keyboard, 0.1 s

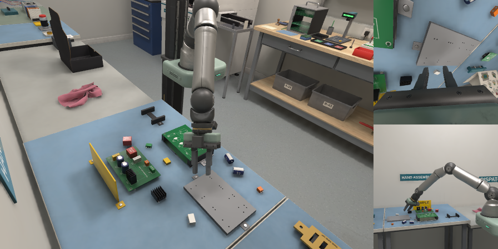R 88 558 518, 5 82 -58, 89 -30 -35, 34. Base. Camera 1485, 4 59 81, 100 -7 0

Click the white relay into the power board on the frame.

> a3 f2 s8 e8 l7
